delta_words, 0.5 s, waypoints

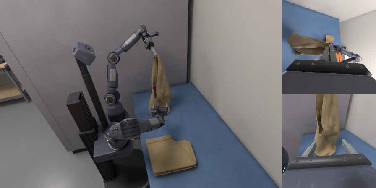R 32 821 957, 14 20 97, 99 -9 -12, 87. L 42 500 1179, 36 67 -65, -7 -67 -74, 4. Base. Camera 1049, -8 58 81, 99 14 0

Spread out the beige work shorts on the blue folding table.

R left 9 down 2 away 11 tipnear 1 cw 5 close 3 L right 1 tipaway 0 open 1 B500500500
